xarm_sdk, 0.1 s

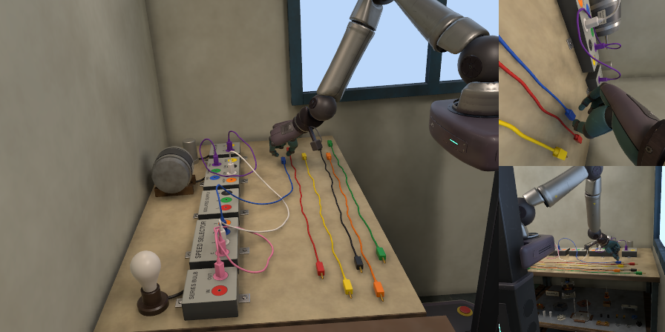R 492 -348 35, -2 -59 -80, 100 -3 0, 11, tips 16 28 124, 15 65 125, 7 43 74, -10 41 66, -21 39 60. Base. Camera 600 985 580, 0 -92 -40, -100 3 -8
arm.set_servo_cartesian([491.6, -348.3, 34.9, -179.9, 36.4, 88.6])
arm.set_gripper_position(98)
arm.move_thumb(15.5, 28.1, 124.3)
arm.move_index(15.3, 65.3, 125.5)
arm.move_middle(6.6, 43.1, 74.3)
arm.move_ring(-9.9, 40.7, 65.9)
arm.move_little(-21.0, 39.3, 59.7)
base.move(0.0, 0.0, 0.0)

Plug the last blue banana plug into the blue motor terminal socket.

arm.set_servo_cartesian([491.8, -349.4, 17.3, -179.6, 44.9, 89.2])
arm.move_thumb(15.5, 28.2, 124.3)
arm.move_index(15.3, 64.9, 125.4)
arm.move_middle(6.5, 43.2, 74.4)
arm.move_ring(-9.9, 40.7, 65.8)
arm.move_little(-21.5, 39.2, 59.1)
base.move(-0.2, 0.1, 0.0)
